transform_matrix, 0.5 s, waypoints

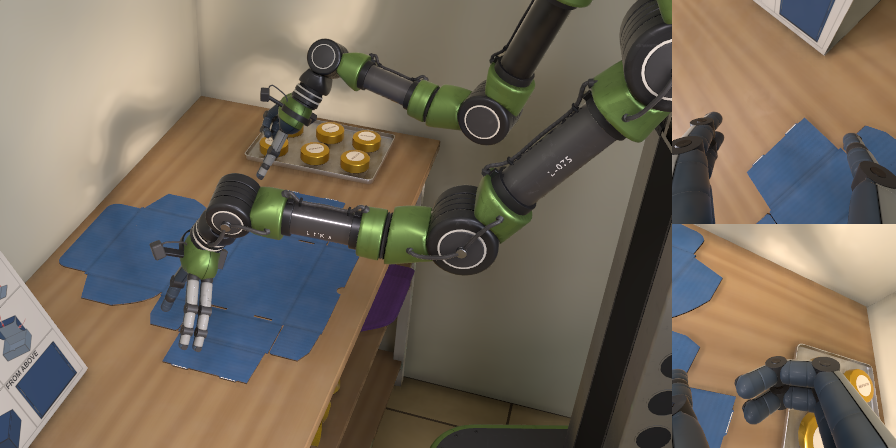R 619 -448 102, 60 -34 -73, -5 -92 39, 65, tips 0 -104 126, 12 -22 97, -12 -22 98. L 724 127 93, 29 39 -87, 39 -88 -26, 126, tips 0 75 145, 12 -74 147, -12 -74 147. Base. Camera 524 1234 1094, -3 -81 -59, -100 2 4
right matrix: 0.802 -0.051 0.596 0.619 0.196 -0.919 -0.343 -0.448 0.565 0.391 -0.726 0.102; gripper: 0.065; thumb: 0.000 -0.104 0.126; index: 0.012 -0.022 0.097; middle: -0.012 -0.022 0.098
left matrix: 0.872 0.391 0.295 0.724 0.265 -0.884 0.386 0.127 0.411 -0.258 -0.874 0.093; gripper: 0.126; thumb: 0.000 0.075 0.145; index: 0.012 -0.074 0.147; middle: -0.012 -0.074 0.147
base: 0.000 0.000 0.000

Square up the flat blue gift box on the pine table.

right matrix: 0.803 -0.049 0.595 0.619 0.197 -0.919 -0.342 -0.448 0.563 0.391 -0.728 0.042; thumb: 0.000 -0.104 0.127; index: 0.012 -0.021 0.097; middle: -0.012 -0.022 0.097
left matrix: 0.878 0.381 0.290 0.725 0.261 -0.888 0.379 0.124 0.402 -0.257 -0.879 0.034
